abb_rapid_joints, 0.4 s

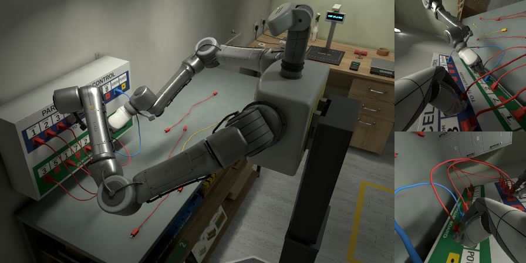R joints 81 31 -105 83 17 -15 31, 747 63 177, 63 1 -78, 1 100 2, 2, tips 16 38 134, 17 63 135, 7 48 68, -11 46 61. L joints 45 44 -19 102 72 -70 -61, 748 221 343, 64 -3 -77, 2 100 -3, 1, tips 17 -39 134, 17 -63 135, 7 -49 68, -11 -46 60. Torso joints 873. Base. Camera -124 987 1028, 36 -75 -56, -89 -46 3
T_ROB_R: MoveAbsJ [80.6,31.3,-104.9,82.7,16.7,-14.8,30.9], vmax, fine, tool0;
T_ROB_R: g_MoveTo 1.5;
T_ROB_R: Set_thumb [16.5,37.8,133.6];
T_ROB_R: Set_index [17.0,62.7,135.4];
T_ROB_R: Set_middle [7.4,48.2,68.3];
T_ROB_R: Set_ring [-11.1,46.5,60.9];
T_ROB_L: MoveAbsJ [44.9,44.1,-19.2,102.2,72.2,-69.9,-61.1], vmax, fine, tool0;
T_ROB_L: g_MoveTo 1.2;
T_ROB_L: Set_thumb [16.6,-38.5,133.6];
T_ROB_L: Set_index [17.0,-63.4,134.8];
T_ROB_L: Set_middle [7.4,-48.5,68.3];
T_ROB_L: Set_ring [-10.8,-46.4,60.5];
Set_torso [873.1];
Set_base [0.0,0.0,0.0];

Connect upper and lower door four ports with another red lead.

T_ROB_R: MoveAbsJ [80.7,29.7,-106.1,77.6,18.6,-11.1,29.8], vmax, fine, tool0;
T_ROB_R: g_MoveTo 0.0;
T_ROB_R: Set_thumb [21.9,75.2,114.6];
T_ROB_R: Set_index [25.1,23.7,113.4];
T_ROB_R: Set_ring [-11.1,46.5,59.9];
T_ROB_L: MoveAbsJ [46.6,43.0,-20.0,97.4,72.7,-69.1,-64.0], vmax, fine, tool0;
T_ROB_L: g_MoveTo 0.0;
T_ROB_L: Set_thumb [20.5,-76.2,114.2];
T_ROB_L: Set_index [25.0,-26.4,113.8];
T_ROB_L: Set_middle [7.3,-48.1,68.3];
T_ROB_L: Set_ring [-10.7,-45.7,60.6];
Set_base [0.1,0.0,0.0];
